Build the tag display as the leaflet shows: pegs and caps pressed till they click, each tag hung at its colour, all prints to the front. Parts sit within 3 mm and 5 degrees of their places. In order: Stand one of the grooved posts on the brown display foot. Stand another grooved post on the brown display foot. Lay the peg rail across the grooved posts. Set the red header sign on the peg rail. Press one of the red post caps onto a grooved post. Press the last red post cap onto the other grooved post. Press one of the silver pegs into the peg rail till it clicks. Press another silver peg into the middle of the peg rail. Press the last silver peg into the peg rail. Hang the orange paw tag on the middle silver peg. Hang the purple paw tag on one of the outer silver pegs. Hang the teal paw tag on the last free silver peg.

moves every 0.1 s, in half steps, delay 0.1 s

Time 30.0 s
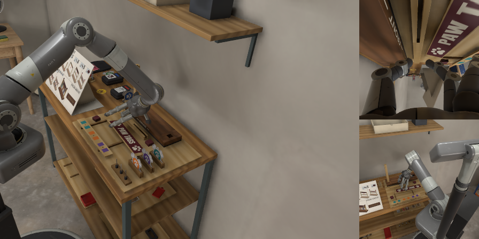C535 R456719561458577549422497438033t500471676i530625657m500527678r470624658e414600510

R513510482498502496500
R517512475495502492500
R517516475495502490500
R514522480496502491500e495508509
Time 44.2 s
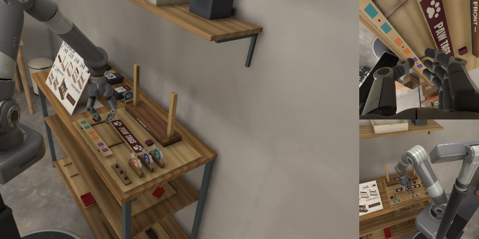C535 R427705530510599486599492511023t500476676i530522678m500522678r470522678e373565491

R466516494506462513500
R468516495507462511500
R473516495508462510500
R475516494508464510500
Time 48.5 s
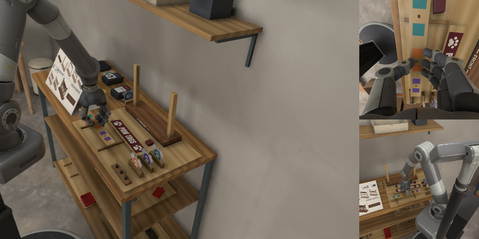C535 R422706532509599508580489560016t500477676i530517679m500517678r470517678e377560479

R554412530513500482500
R561416534514500480500
R564418537514500480500
R566422538514500480500
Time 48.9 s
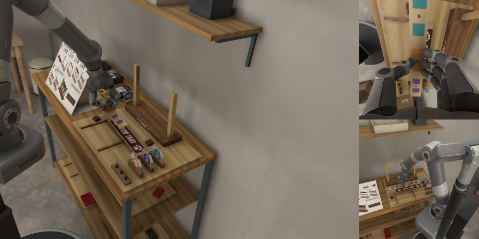C535 R436686539522596518577472557016t500477676i530517679m500517678r470517678e374556469

R570426540516500482500
R573428542517502480500
R576432541515502479500
R575436543515500479500
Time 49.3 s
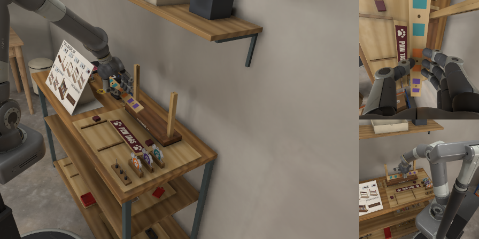C535 R452670549536589528572454552016t500478676i530517679m500517678r470517678e373555466

R578438545517500480500
R581444544518500478500
R583452545519500476500
R578466545519500476500
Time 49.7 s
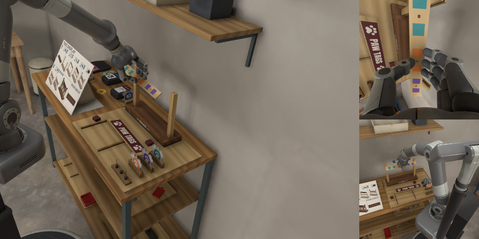C535 R470658559549578539563437546016t500477676i530517679m500517678r470517678e376556469

R570480542519500476500
R555494533516500482500
R534504521511500486500
R520506510508500491500
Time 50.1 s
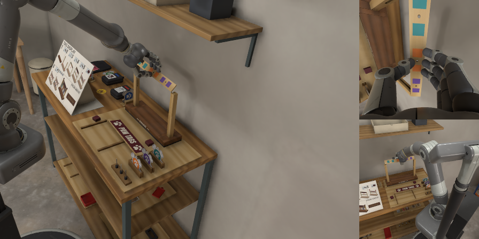C535 R482655566559566547554425538016t500477676i530517679m500517678r470517678e378559477

hold
hold
hold
R499504502
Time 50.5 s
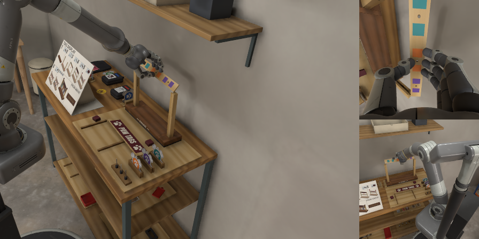C535 R483655567560564548553423537016t500477676i530517679m500517678r470517678e378559478

R499506502
R503508499501500498500
R503508495
R503506495499500497500
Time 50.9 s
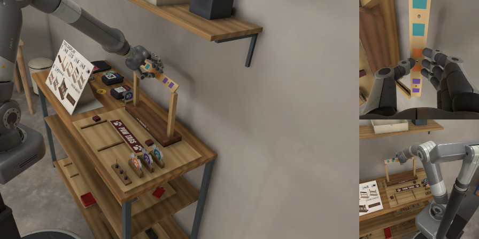C535 R483657567560564548552423537016t500478676i530517679m500517678r470517678e379560479

R504504493
R501508498500500496500
R498510499501500491500
R493510500509500485500
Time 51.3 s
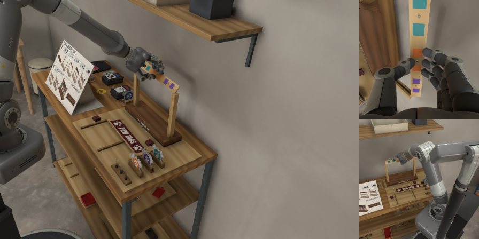C535 R484658566563561548549421537016t500478676i530517679m500517678r470517678e376561482

R491508499517500480500
R493510496519502476500
R495510497520502475500
R492512498520500475500
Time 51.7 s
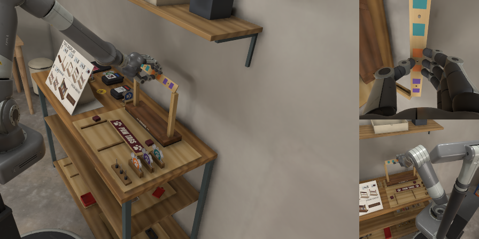C535 R482659566572543555534410526016t500478676i530517679m500517678r470517679e367565491

R491512495520500475500
R492514493520502475500
R493516496520500475500
R493518496520500475500
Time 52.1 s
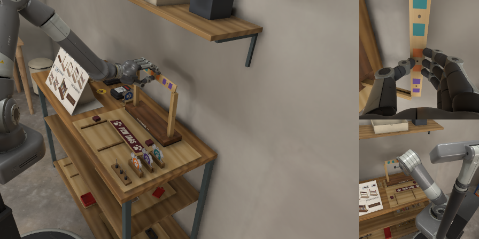C535 R480661565578520560516402512016t500478676i530517679m500517678r470517679e364573503

R495520492520502475500
R494518494515500479500
R496514495512500484500
hold
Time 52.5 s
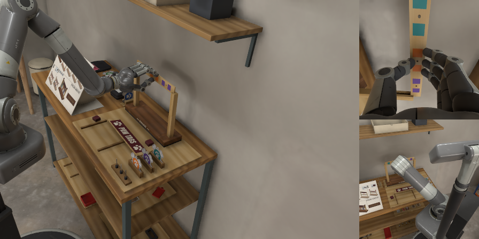C535 R479664564580501560501400500016t500478676i530517679m500517678r470517679e365584515

R501502498502500497500
hold
hold
R500510500
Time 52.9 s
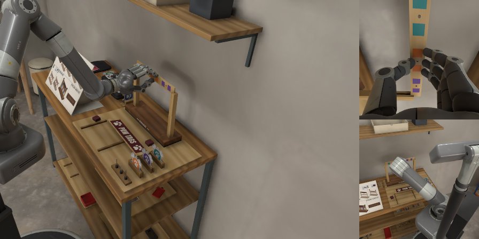C535 R479664564580499561499400500016t500478676i530517679m500517678r470517679e365586516

R500522500
R500538500
R500552500
R500560500
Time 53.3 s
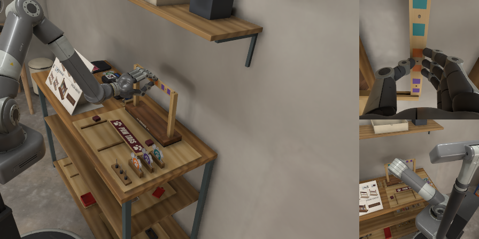C535 R479672564580499561499400500016t500478676i530517679m500517678r470517679e367592521

R500562500e508556540
R500560500e508556537
R501558498
R501548498
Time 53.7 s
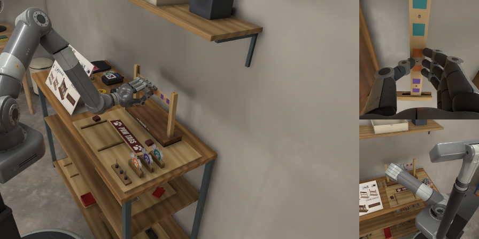C535 R479685564580499560499400499016t500478676i530517679m500517678r470517679e369604529

R500532500
R500520500
R500512500
hold
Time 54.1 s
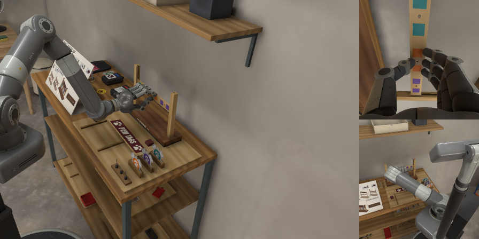C535 R479690564580499560499400499016t500478676i530517679m500517678r470517679e370609531

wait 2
R500500500t500539478i500479490m500479490r500479490
Rt500522490i500492495m500492495r500492495
Rt500500498i500506499m500506499r500506499
Rt500491500i500511500m500511500r500511500
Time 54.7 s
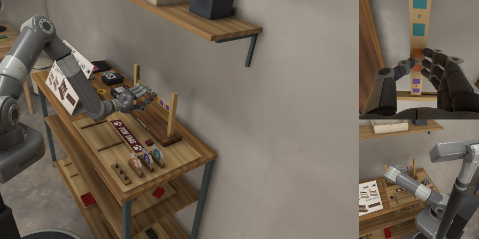C535 R479690564580499560499400500017t500479675i530519678m500519677r470519678e370609531

Rt500489500i500512500m500512500r500512500
Rt500488501i500508500m500508500r500508500
Rt500495501i500503500m500503500r500503500
Rt500499500
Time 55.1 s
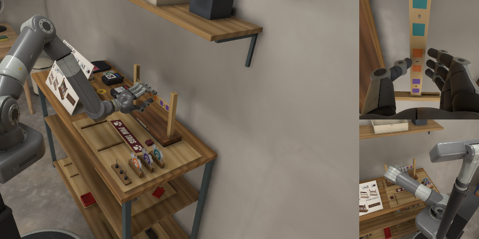C535 R479690564580499560499400500038t500468675i530529678m500529678r470529678e370609531

R498500496t500501500i500499500m500499500r500499500
R491500492
R482500487
R475500483
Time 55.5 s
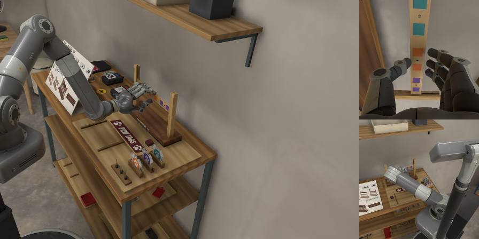C535 R477691562580499561499400500037t500469676i530529678m500529678r470529678e369609531

R475500480
R478500482
R484500488
hold
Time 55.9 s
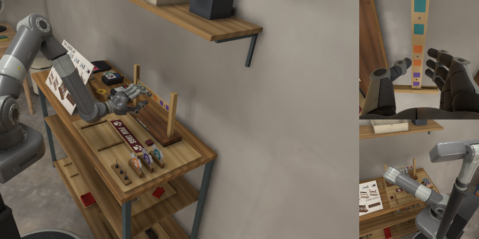C535 R472691558580499560499400500037t500469676i530529678m500529678r470529678e367608531

hold
hold
R498500496496500507500t500495500i500505500m500505500r500505500
R494500491492500514500
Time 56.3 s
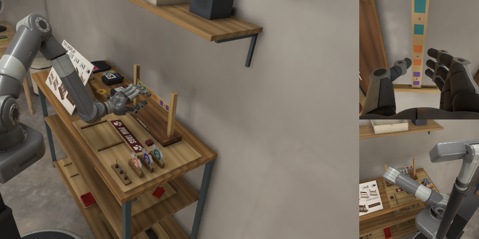C535 R472691558580501561501400501038t500468676i530529678m500530678r470529678e366606530

R490502485484500523500
R488506481476500532500
R487508476472500539500
R484510472469500544500
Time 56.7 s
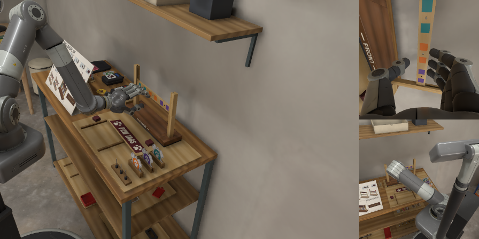C535 R469693554576528558523404516047t500464676i530533678m500534678r470533678e367588519

R486512473469500544500
R488516474469500544500
R491516476470500542500
R493516477471500541500
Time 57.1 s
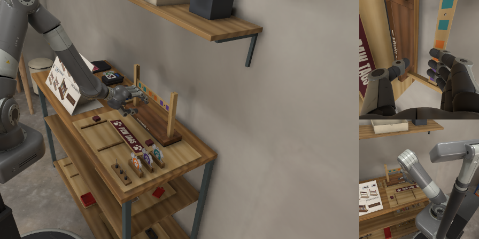C535 R466697549562562548551422536047t500464676i530533678m500534678r470534678e372571501

R495514481475500534500
R498510485483502525500
R496508491487502518500
R496508491487500518500
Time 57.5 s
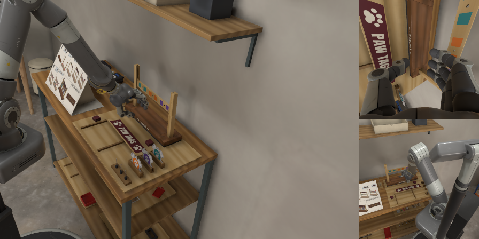C535 R465700545549579537565439546047t500464676i530534678m500534678r470534678e382565490

R496508491488500516500
R499508490491500515500
R497508493491500515500
R500508493489500514500
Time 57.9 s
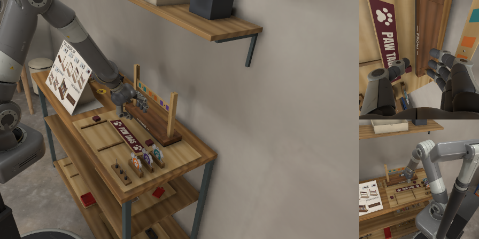C535 R465701543539587530571451550047t500464676i530534678m500534678r470534678e393563481

R498510492487500518500
R496514488483500525500
R498520485479502531500
R496528484473502537500
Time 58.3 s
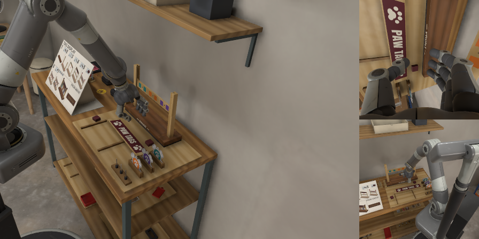C535 R464704540524596518578470555047t500464676i530534678m500534678r470534678e405566475

R493534484470500542500
R495534485471500541500
R497532486473502537500
R496524491481502528500
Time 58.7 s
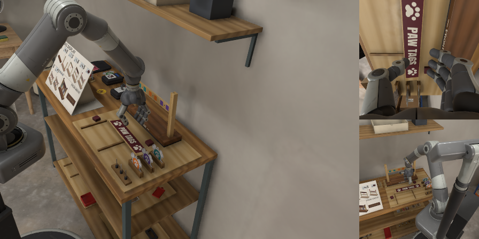C535 R462711536494600496582507557047t500464676i530534678m500534678r470534678e420578479

R498516496487500518500
R498508496
hold
hold
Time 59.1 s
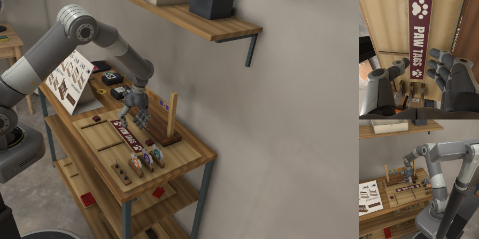C535 R462714535486599491581517556047t500464676i530534678m500534678r470534678e424583481

hold
R500510500
R498520499
R495532497
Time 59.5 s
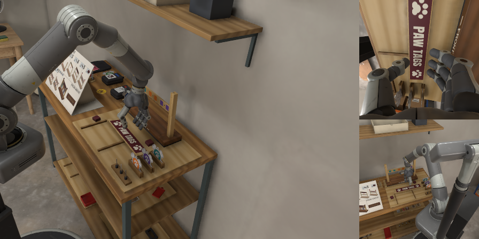C535 R461716535486599491581517556047t500464676i530534678m500534678r470534678e425584482

R493540496
R493544496
R493544496
R495534497500502500500
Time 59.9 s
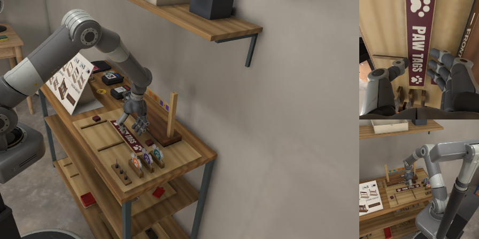C535 R460725534486599491581517556047t500464676i530534678m500534678r470534678e427588484

R497522498
R498512499500500500500
R499506497
hold
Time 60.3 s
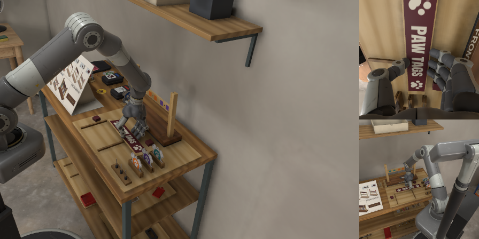C535 R459729534486599490581517556047t500464675i530534678m500534678r470534678e428589485

R500502500
R500502500
hold
Rt500504500i500496500m500497500r500497500
Ri500495500m500496500r500496500
Rr500496500
Rt500504500i500495500m500496500r500496500
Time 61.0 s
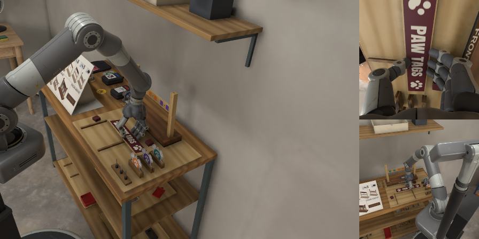C535 R460728534486599491581517556041t500466676i530530678m500530678r470531678e428589485

Rt500499500i500495500m500496500r500495500
Ri500495500m500496500
Ri500494500m500501500r500495500
Ri500494500r500495500
Rr500499500
Ri500498499
Rt500517495i500490497m500491498r500491497
Rt500533488i500482494m500482495r500482494
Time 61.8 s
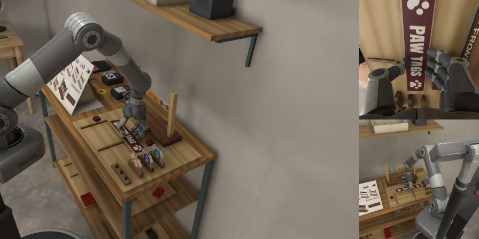C535 R460728534486599491582516556043t500464676i530527679m500530678r470527678e428589485

Rt500545479i500474490m500477492r500475491
R497500498
R497492498
R497478501
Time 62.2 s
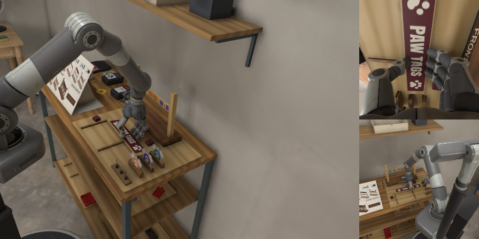C535 R459728534486599491581517556040t500464676i530527679m500528677r470527678e428589485

R498460503
R496444507
R493432508
R491424506501500498500
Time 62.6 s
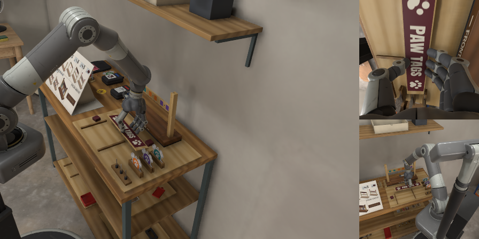C535 R459716535486599491581517556040t500464676i530527679m500528677r470527678e423583483

R491418504503500495500
R487410499509500489500
R485406498516500482500
R489400503522498471500
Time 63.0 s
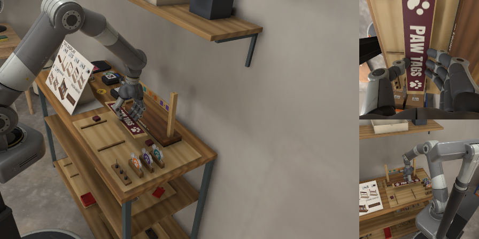C535 R456697535495600498582505556040t500464676i530527679m500528677r470527678e411569474

R494396510525498466500
R508398521527498463500
R525404532529500464500
R541412541528500465500
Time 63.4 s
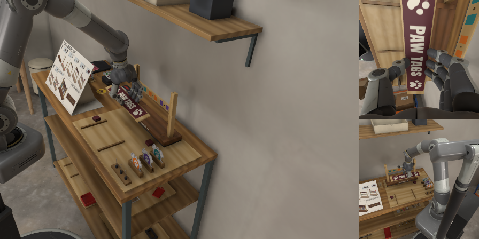C535 R459675540523596519578471555040t500464676i530527679m500528677r470527678e390557462

R550420549525498466500
R557430556524498468500
R564440560524500468500
R570452561523500470500
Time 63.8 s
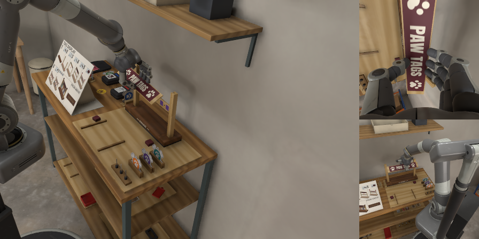C535 R472659552545582535567443547040t500464676i530527679m500528677r470527678e385555461

R568464558522500471500
R559478550517500475500
R546488540514500480500
R534496525510500487500
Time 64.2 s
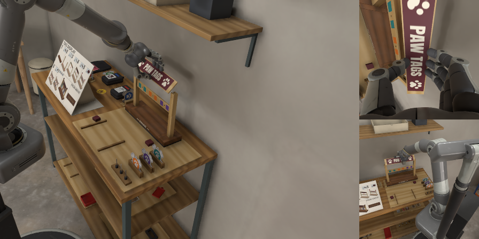C535 R484653563558568545556426538040t500464676i530527679m500528677r470527678e386557469

R520500514505500491500
Re497504512
hold
hold
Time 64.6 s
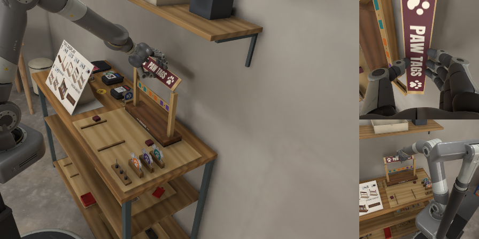C535 R487653565560564547553424537040t500464676i530527679m500528677r470527678e386558472

hold
R500504500501500498500
R501506498
R502506497
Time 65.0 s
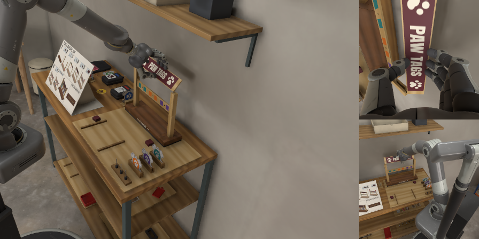C535 R487653565561564547552423537040t500464676i530527679m500528677r470527678e385558473

R507506492502502501500
R506506494
R504504493498500499500
R503508495499500497500
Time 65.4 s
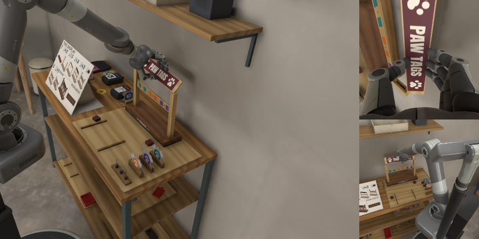C535 R488655564561564547553423536040t500464676i530527679m500528677r470527678e385558474

R501508498500500496500
R497512501500500496500
R497522498502502497500
R499524497502502497500e445524567
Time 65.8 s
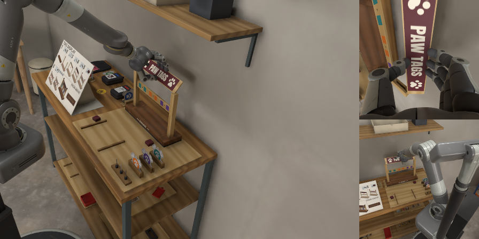C535 R488656563563561548550421535040t500467675i530530679m500531678r470530679e378560482

R500510500501500494500e438528568
R499500502504500493500e438528561
R497502501504500493500
R497502501504500493500
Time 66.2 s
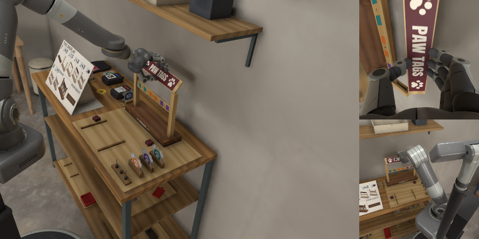C535 R487656563565557549547418533040t500468674i530531680m500532679r470531680e366565493

R498500499504502493500
R497502501506502490500
R493502500510500483500
R489504498515500479500
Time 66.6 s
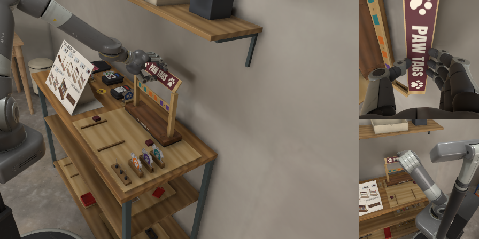C535 R486656563570549552540413528040t500468674i530531680m500531679r470531680e356572503

R489504496517500475500
R490506494519500472500
R490508494520500470500
R490512494519500472500
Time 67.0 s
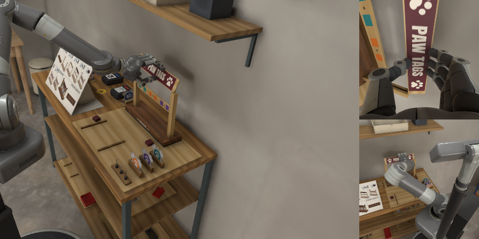C535 R484657563577527558523404515040t500468674i530531680m500531679r470531680e344591518

R491516492519502472500
R490520489519502472500
R492520490514500476500
R495518492509500482500
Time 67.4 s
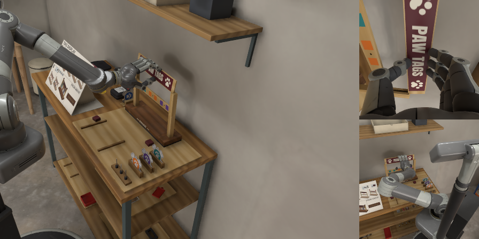C535 R482658561580504559505400500040t500468674i530531680m500531679r470531680e339610529

R499516495503500488500
hold
hold
hold
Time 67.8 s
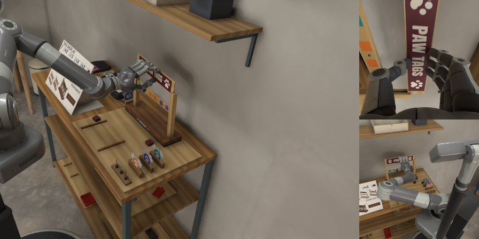C535 R481659560581498559500400496040t500468674i530531680m500531679r470531679e339616531

R502502501
R500496500493498496500
R501490498491498495500
R503486499492498498500
